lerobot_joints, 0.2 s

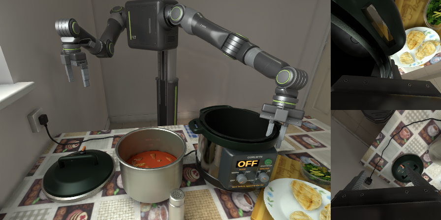R joints 62 -19 57 -3 -115 28, 604 58 1065, 0 0 -100, 0 100 0, 110. L joints 13 67 31 82 -66 -52, 387 793 935, 32 2 -95, -6 100 0, 20. Torso joints 825. Camera 995 813 1281, -73 -54 -42, -60 80 0
{"right_j1.pos": 61.8, "right_j2.pos": -19.4, "right_j3.pos": 56.5, "right_j4.pos": -3.1, "right_j5.pos": -115.1, "right_j6.pos": 28.0, "right_grip.pos": 100, "left_j1.pos": 13.4, "left_j2.pos": 67.5, "left_j3.pos": 30.9, "left_j4.pos": 82.0, "left_j5.pos": -66.3, "left_j6.pos": -51.8, "left_grip.pos": 18, "t1.pos": 825.2}

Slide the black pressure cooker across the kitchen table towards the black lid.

{"right_j1.pos": 61.5, "right_j2.pos": -19.4, "right_j3.pos": 57.1, "right_j4.pos": -3.2, "right_j5.pos": -115.4, "right_j6.pos": 27.9, "right_grip.pos": 100, "left_j1.pos": 8.0, "left_j2.pos": 68.5, "left_j3.pos": 38.5, "left_j4.pos": 84.4, "left_j5.pos": -64.9, "left_j6.pos": -47.8, "left_grip.pos": 0, "t1.pos": 825.2}
